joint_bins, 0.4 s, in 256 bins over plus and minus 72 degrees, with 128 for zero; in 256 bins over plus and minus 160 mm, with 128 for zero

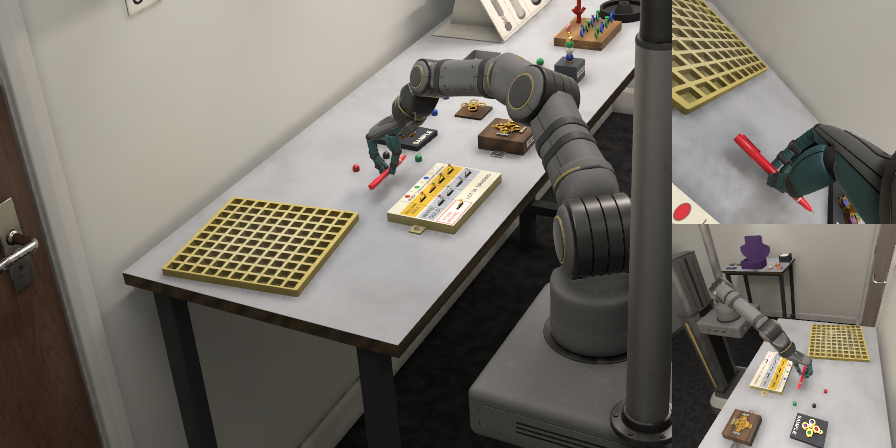R joints 56 63 36 52 -12 41 -37, 584 -338 890, -1 -1 -100, 100 -3 -1, 5, tips 13 29 105, 18 46 106, 3 47 105. Torso joints 526. Base. Camera -373 1238 1844, 49 -71 -50, -85 -51 -11

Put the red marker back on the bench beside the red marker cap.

128 130 128 128 128 126 127 0 128 128 128 128 128 128 128 128 128 128 128 128 128
